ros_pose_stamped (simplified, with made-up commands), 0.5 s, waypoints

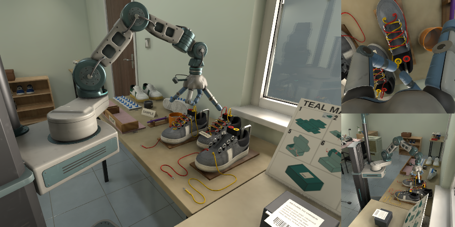R 560 -165 156, 0 0 -100, 100 10 0, 15, tips 0 -17 127, 124 0 138, 0 17 127, -124 0 138. Base. Camera -229 -583 456, 77 54 -35, 58 -82 0
pose: {position: {x: 0.5603, y: -0.1651, z: 0.1564}, orientation: {x: -0.672, y: -0.740, z: -0.001, w: 0.001}}
gripper: {position: 0.0146}
thumb: {thumb_x: 0.0000, thumb_y: -0.0168, thumb_z: 0.1275}
index: {index_x: 0.1238, index_y: 0.0000, index_z: 0.1384}
middle: {middle_x: 0.0000, middle_y: 0.0168, middle_z: 0.1271}
ring: {ring_x: -0.1237, ring_y: 0.0000, ring_z: 0.1384}
base: {forward: 0.0000, left: 0.0000, turn_left: 0.000}

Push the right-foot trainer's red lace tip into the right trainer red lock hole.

pose: {position: {x: 0.5603, y: -0.1651, z: 0.1704}, orientation: {x: -0.672, y: -0.741, z: 0.001, w: -0.001}}
gripper: {position: 0.0134}
thumb: {thumb_x: 0.0000, thumb_y: -0.0158, thumb_z: 0.1275}
index: {index_x: 0.1258, index_y: 0.0000, index_z: 0.1364}
middle: {middle_x: 0.0000, middle_y: 0.0161, middle_z: 0.1276}
ring: {ring_x: -0.1258, ring_y: 0.0000, ring_z: 0.1364}
base: {forward: -0.0001, left: 0.0000, turn_left: -0.001}
